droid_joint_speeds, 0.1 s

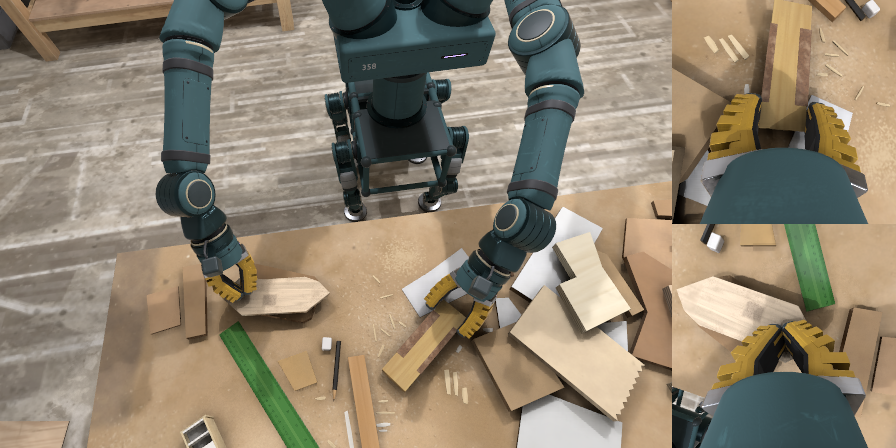R joints 35 55 15 61 -1 35 -57, 730 -435 47, 53 23 -82, 39 -92 0, 0. L joints -2 87 32 31 -23 36 -46, 817 -79 22, 43 -56 -71, -79 -61 0, 47. Torso joints 21. Camera 1000 -258 729, -48 1 -88, 12 99 -6

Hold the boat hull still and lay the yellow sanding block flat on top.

[0.00, -0.01, 0.00, 0.01, 0.00, -0.01, 0.00, 1.00, 0.00, -0.22, -0.10, 0.31, -0.02, -0.13, 0.21, 0.70, 0.000]
